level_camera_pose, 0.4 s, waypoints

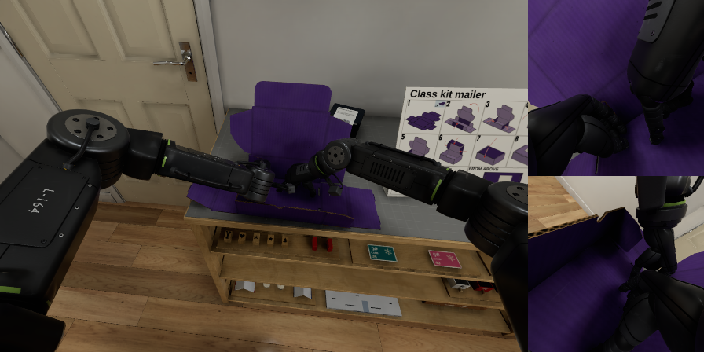R 94 520 435, 5 99 14, -98 2 20, 61, tips 13 -10 102, 13 91 103, 5 36 62, -8 33 56, -18 32 50. L 5 512 473, 4 97 25, -1 25 -97, 4, tips 13 -31 105, 20 -47 105, 5 -48 106, -8 -34 55, -18 -33 50. Base. Head 6 46. Camera 530, 0 72 69, 100 0 0
R523630359505599514402502520061t500500500i500500500m500500500r500500500l500500500 L501628368504597525499525403004t500500500i500500500m500500500r500500500l500500500 B500500500 E500500

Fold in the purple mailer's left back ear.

R524633359503599513402500520046t503503501i502501499 L497628367507598518493519402009t500505501i499500500m501499500
